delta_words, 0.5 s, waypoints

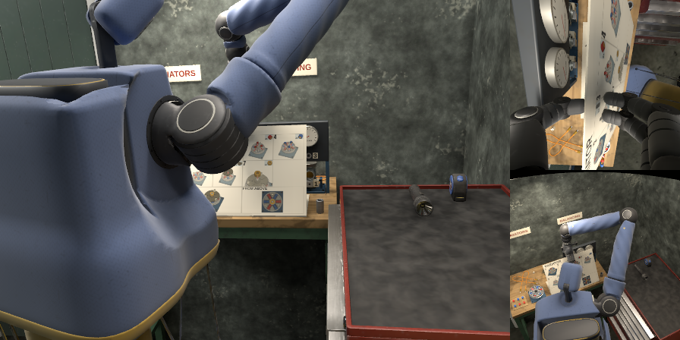R -60 332 1483, 0 100 -1, -16 -1 -99, 23, tips 0 -24 159, 15 22 160, -15 22 160. Base. Camera 579, -2 30 95, 100 7 0

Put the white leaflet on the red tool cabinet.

R down 2 near 2 close 6t500499500i500495500m500495500 B500500500
